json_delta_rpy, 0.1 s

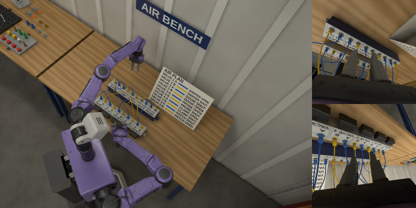R 280 221 167, 19 68 -71, -97 26 0, 30. L 528 546 232, -21 -27 -94, 79 -61 0, 30. Base. Camera 83 -403 1657, 29 39 -87, 90 -42 11

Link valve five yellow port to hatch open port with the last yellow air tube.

{"done": true}
